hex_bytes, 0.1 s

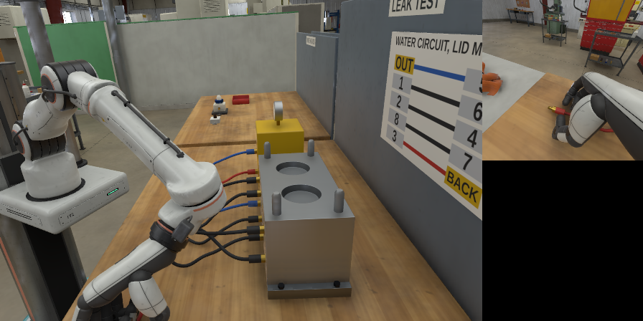R -207 466 327, 5 87 -48, -99 0 -10, 14, tips 24 41 154, 25 92 156, 9 62 105, -14 57 94, -30 55 85. Base. Camera 464, -2 38 92, 100 6 0

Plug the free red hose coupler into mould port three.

802802803800800800F078028217FF8017E77FF800800800800800800800800800800800800
